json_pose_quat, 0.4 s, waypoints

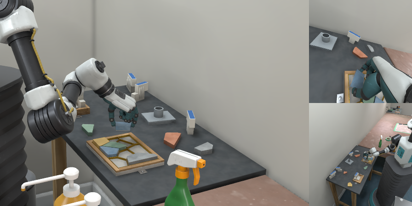R 295 -408 75, 16 5 -99, 32 -95 0, 33, tips 15 12 124, 15 76 125, 6 45 64, -10 42 57, -22 41 52. Camera -1172 -1013 764, 88 30 -36, 34 -94 4
{"arm": {"position": [0.295, -0.408, 0.075], "rotation": [0.013, -0.983, -0.164, -0.082], "gripper": 0.033, "thumb": [0.015, 0.012, 0.124], "index": [0.015, 0.076, 0.125], "middle": [0.006, 0.045, 0.064], "ring": [-0.010, 0.042, 0.057], "little": [-0.022, 0.041, 0.052]}}

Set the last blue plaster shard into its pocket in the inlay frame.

{"arm": {"position": [0.263, -0.424, 0.067], "rotation": [-0.004, -0.995, 0.063, -0.078], "gripper": 0.018, "thumb": [0.015, 0.020, 0.124], "index": [0.016, 0.068, 0.124], "ring": [-0.010, 0.041, 0.058], "little": [-0.021, 0.041, 0.052]}}
